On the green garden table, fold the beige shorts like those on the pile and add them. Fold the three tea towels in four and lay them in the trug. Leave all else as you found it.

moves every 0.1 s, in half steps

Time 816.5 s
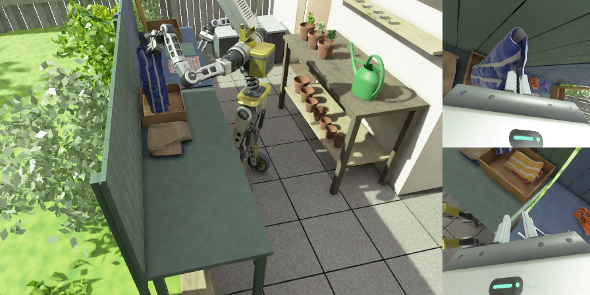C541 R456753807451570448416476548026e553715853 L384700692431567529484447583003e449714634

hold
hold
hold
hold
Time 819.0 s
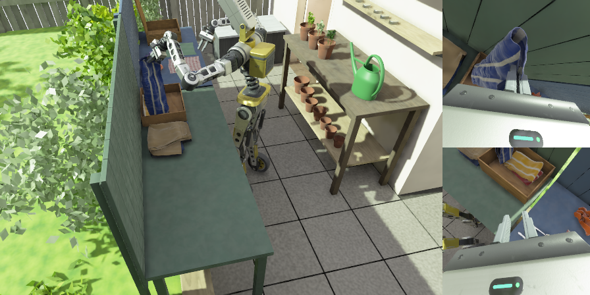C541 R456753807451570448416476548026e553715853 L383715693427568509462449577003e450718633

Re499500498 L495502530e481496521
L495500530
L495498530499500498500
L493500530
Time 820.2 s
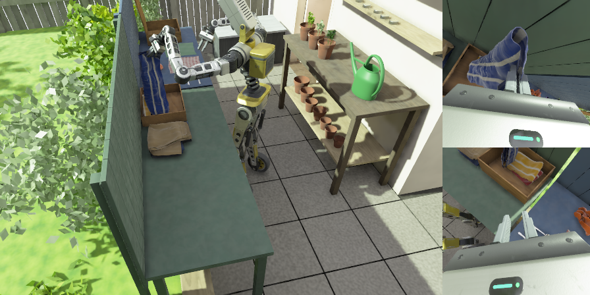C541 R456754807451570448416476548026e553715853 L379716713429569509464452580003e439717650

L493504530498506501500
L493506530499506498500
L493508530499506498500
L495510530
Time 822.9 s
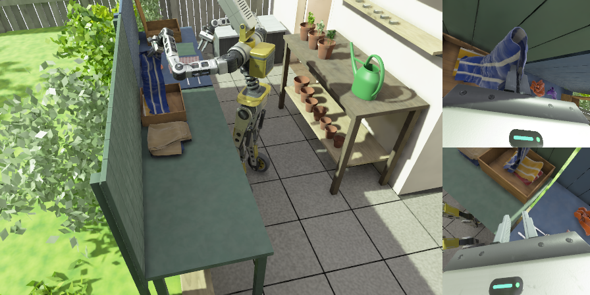C541 R456753807451570448416476548026e553715853 L374728738431571516476456587003e433720666

L496520527
L496522527500504500500
L496522527
L496522527500504500500
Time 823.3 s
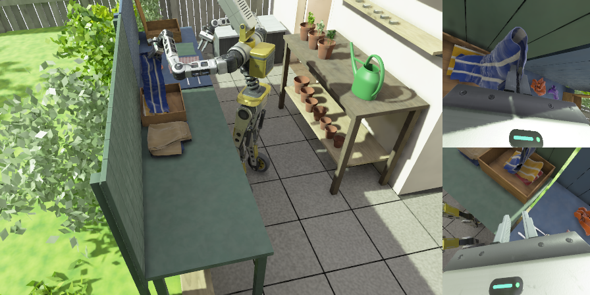C541 R456753807451570448416476548026e553715853 L373733744432571517477457587003e432722671

L495524525
L495524525498504501500
L494524523
L497520520
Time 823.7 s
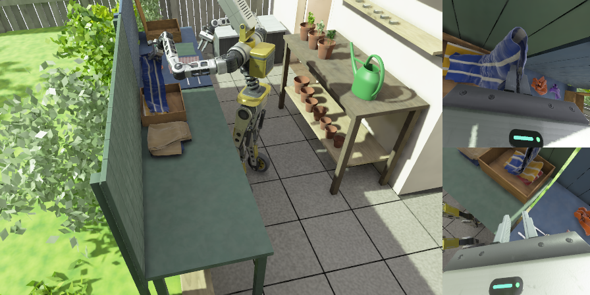C541 R456753807451570448416476548026e553715853 L372738749432571518479458588003e432724675

L498514514499502498500
L498506505
hold
L500500500
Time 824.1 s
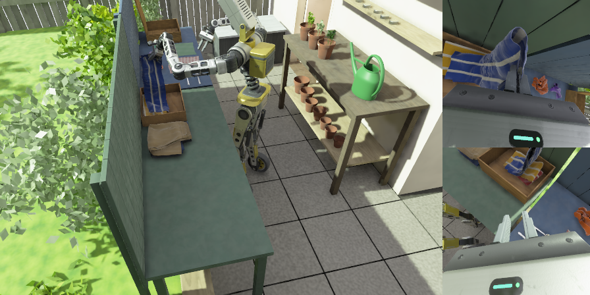C541 R456753807451570448416476548026e553715853 L372740750433572519480458589003e432724676

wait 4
L500506504e499498503
L497514513e499500507
L495522521e498502514
L494526523
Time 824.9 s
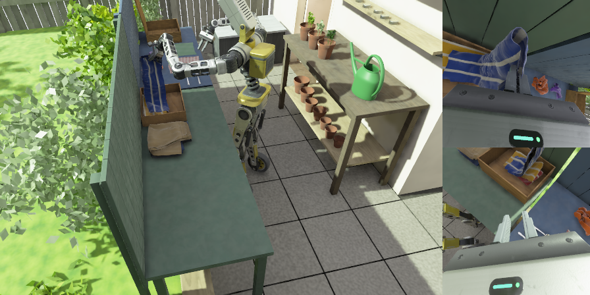C541 R456754807451570448416476548026e553716853 L371742753433572519480458588003e431725678

L495530525
L496532527
L495532525501498502500
L495530525
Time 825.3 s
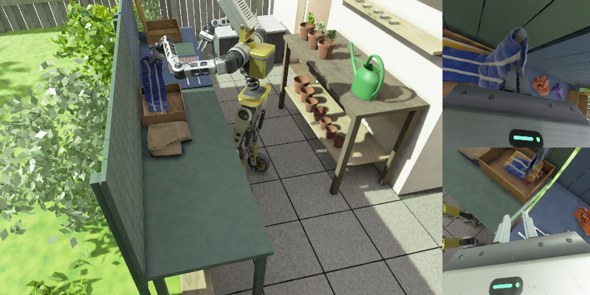C541 R456753807451570448416476548026e553716853 L370749758432571518480458588003e432727682

L495532525500500500500
L494530528
L493530526
L495530525
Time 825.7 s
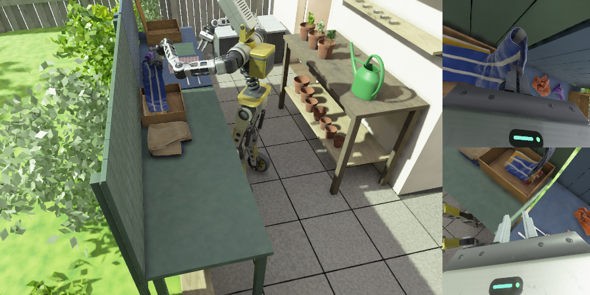C541 R456753807451570448416476548026e553716853 L369756764432571518479458588003e432730688

L497532524
L498532517
L501526497
L504520473503498501500
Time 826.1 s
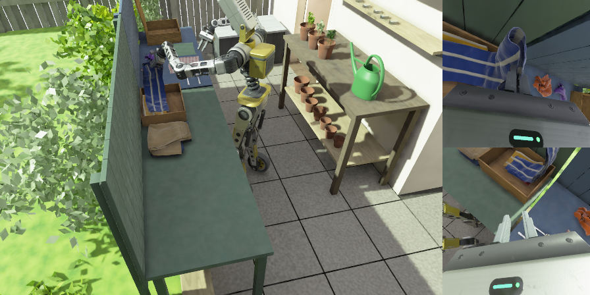C541 R456754807451570448416476548026e553716853 L368762767432571518479458588003e433733691

L507514461
L507510461
L508510462e500500460
L508510462
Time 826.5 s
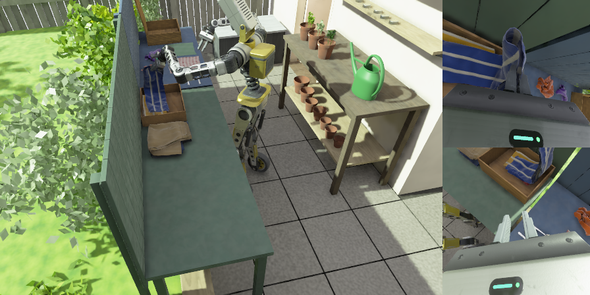C541 R456753807451570448416476548026e553716853 L370765759432571519479456588003e433735681

L508512462502498499500
L509516464
L507520465503498501500
L506522468
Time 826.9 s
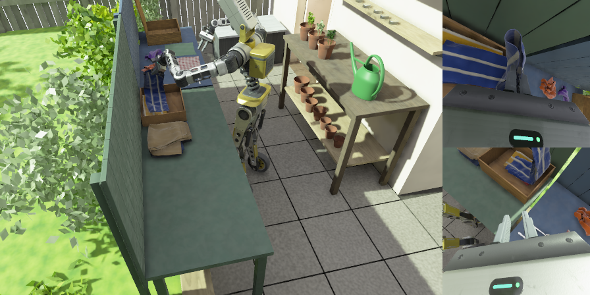C541 R456754807451570448416476548026e553716853 L372768751432570519478455587003e434737673

L506524468503500501500
L505526470503500501500
L505526470503500501500
L506528472503498501500
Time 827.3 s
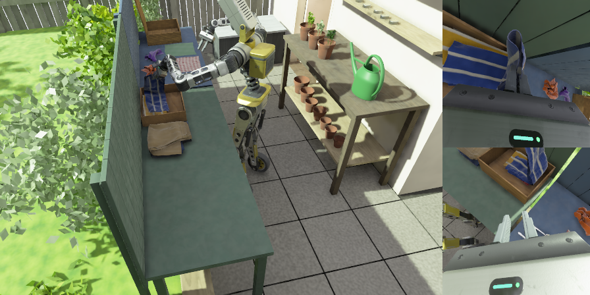C541 R456753807451570448416476548026e553716853 L373774744431570520478453586003e436739665

L506528472504498500500
L506528472
L504528473503500501500
L504530473504500503500
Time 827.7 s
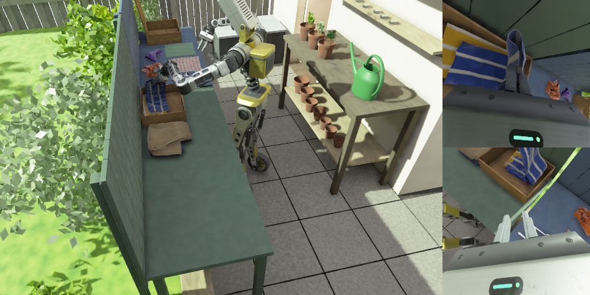C541 R456753807451570448416476548026e553716853 L374780738431569521477451584003e438741659

L504530473504500503500
L504528473504500500500e511502474
L504528473504500500500e511500474
L507532474504500500500e512502476
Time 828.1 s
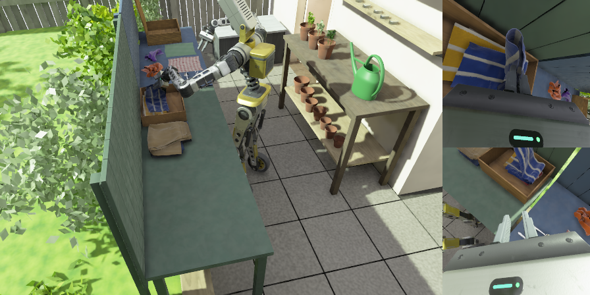C541 R456753807451570448416476548026e553715853 L375786732430567523478448582003e441742653

L505532475503500501500
L505532475504500503500
L506532477505500502500
L504530478
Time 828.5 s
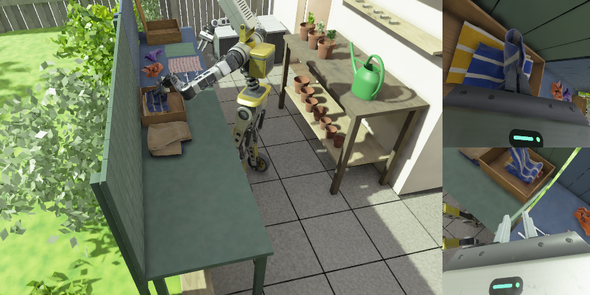C541 R456753807451570448416476548026e553715853 L376793727429566525478445581003e444744648

L502524481503500501500
L503518487503500501500
L501510493
hold
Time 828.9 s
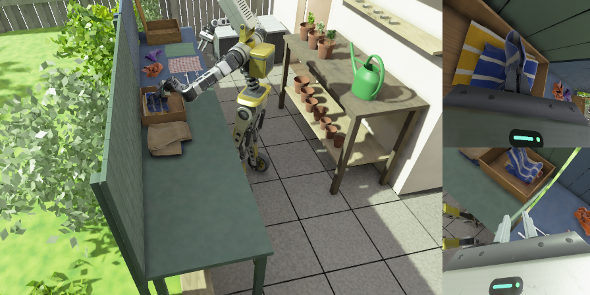C541 R456753807451570448416476548026e553715853 L377797724429565527479444580003e446745646

hold
hold
L500502500
L501506497
L500510496
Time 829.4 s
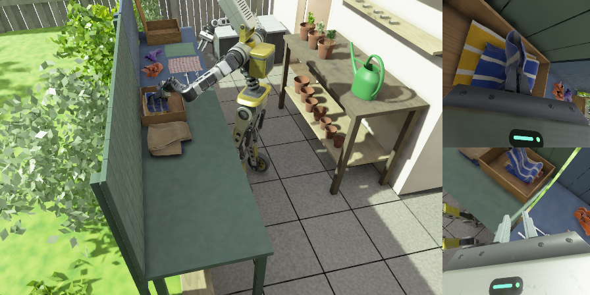C541 R456753807451570448416476548026e553715853 L377798723429565527478444580003e446745646

L499510494503500501500
L499508494
L501508493
L502510495
